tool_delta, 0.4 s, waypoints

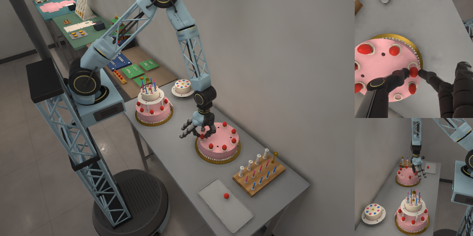R 66 949 844, -5 100 1, -98 -5 17, 20, tips 0 -23 176, 30 111 168, 0 20 178, -30 112 167. Camera 1075, -5 69 72, 100 8 0

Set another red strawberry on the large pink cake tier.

R502498510501500499485t500503499i500505496m500495498r500500500
